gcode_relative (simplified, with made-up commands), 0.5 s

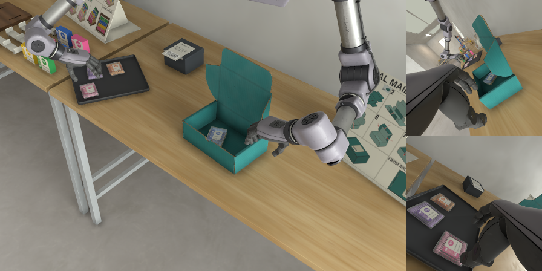R 106 -574 907, -12 12 -99, -70 70 17, 65, tips 15 7 124, 24 87 125, 5 86 125, -14 87 122, -36 87 110. L 265 165 987, -10 -24 -97, 35 90 -26, 52, tips 15 -13 124, 23 -80 126, 5 -80 125, -14 -81 122, -35 -81 109. Base. Camera 1239 416 1915, -67 -31 -67, -42 91 0

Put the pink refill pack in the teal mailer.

T1 G91 G1 X-13.8 Y-6.8 Z-40.5 A-5.9 B-5.3 C2.6 S64.9
